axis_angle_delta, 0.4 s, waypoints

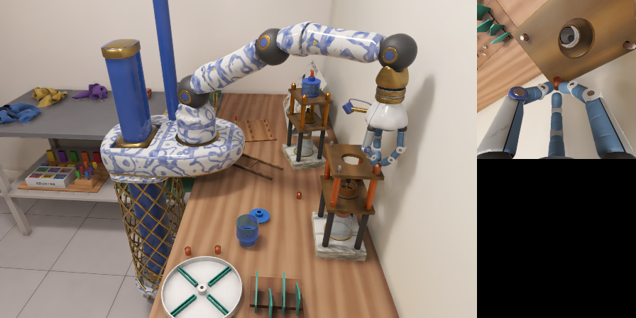R 578 -349 334, 5 -6 -100, 90 44 1, 10, tips 0 -13 146, 11 6 146, -11 7 147. Base. Camera 287 -1049 762, -6 85 -53, 100 7 -1

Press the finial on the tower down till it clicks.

position: 0.0 0.0 -0.5; gripper: 0.0; thumb: 0.0 0.7 -0.3; index: -0.8 -0.5 -0.5; middle: 0.8 -0.5 -0.5
base: 0.0 0.0 0.0
